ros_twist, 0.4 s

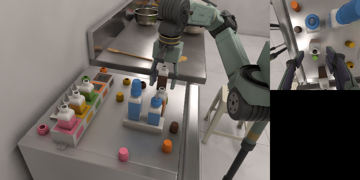R 511 -25 148, 0 0 -100, 99 -15 0, 60. Base. Camera 466 581 538, 19 -79 -58, -96 -26 5

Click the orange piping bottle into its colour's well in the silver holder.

twist: {linear: {x: -0.001, y: 0.000, z: -0.060}, angular: {x: 0.00, y: 0.00, z: 0.00}}
gripper: {position: 0.060}
cmd_vel: {linear: {x: 0.000, y: 0.000}, angular: {z: 0.000}}
